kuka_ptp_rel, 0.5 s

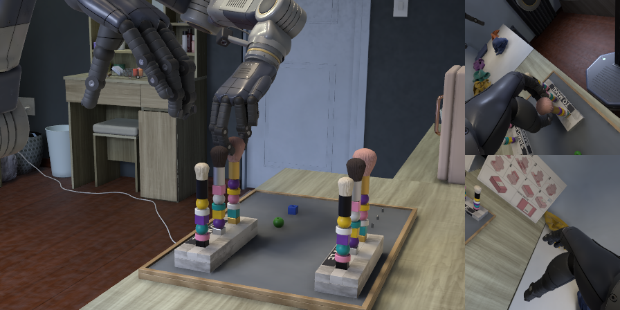R joints 0 28 12 119 2 -111 -12, 460 -244 1098, 0 0 -100, 100 0 0, 96, tips 15 -12 123, 21 106 124, 4 106 125, -13 107 122, -28 104 102. L joints 53 65 -93 89 100 -73 -73, 417 138 975, 0 0 -100, 25 97 0, 26, tips 15 -26 124, 24 -67 125, 7 -67 125, -10 -43 56, -22 -42 51. Torso joints 698. Base. Camera 822 -856 1198, -37 90 -22, 92 38 1

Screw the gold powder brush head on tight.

R: PTP_REL {A1 -0.03, A2 0.05, A3 -0.03, A4 0.29, A5 -0.03, A6 -0.27, A7 0.03}
L: PTP_REL {A1 -12.25, A2 3.30, A3 1.60, A4 -11.33, A5 4.91, A6 -15.27, A7 -24.40}
L: GRIP(11.4)
